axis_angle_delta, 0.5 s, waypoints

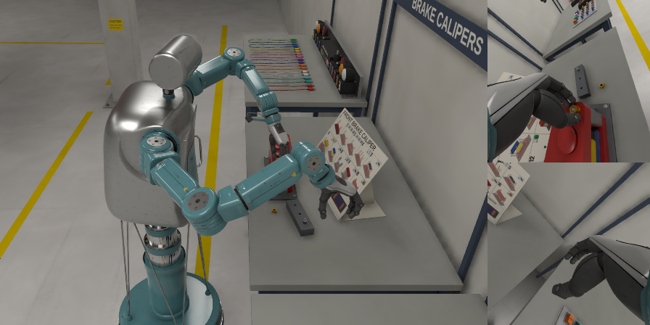R 578 -393 318, 0 0 -100, 98 17 0, 59, tips 15 10 125, 24 84 125, 6 84 125. L 452 143 167, -1 1 -100, -59 81 1, 22, tips 15 -28 125, 24 -65 125, 6 -65 125. Base. Camera 332 -1353 1074, -1 85 -53, 100 2 1

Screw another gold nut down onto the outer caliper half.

right position: -0.1 0.0 0.0; rotation: -0.52 -0.84 -0.17 0.1; gripper: 5.9; thumb: 0.0 0.1 0.0; index: 0.0 0.0 0.0; middle: 0.0 0.0 0.0
left position: 0.0 -0.1 0.2; rotation: -0.02 -0.03 1.00 36.8; gripper: 2.2; thumb: 0.0 0.0 0.0; index: 0.0 0.0 0.0; middle: 0.0 0.0 0.0
base: 0.0 0.0 0.0
